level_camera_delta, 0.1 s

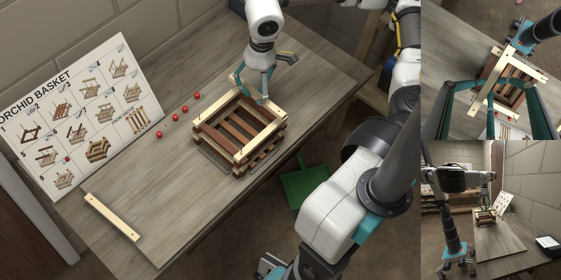R 112 1080 807, 0 100 0, -71 0 -70, 26, tips 0 -19 199, 17 9 200, -17 9 199. Base. Camera 1264, -1 85 52, 100 1 0

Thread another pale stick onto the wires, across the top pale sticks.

R502501501500500500486t500513496i497490498m504489497 B500500500
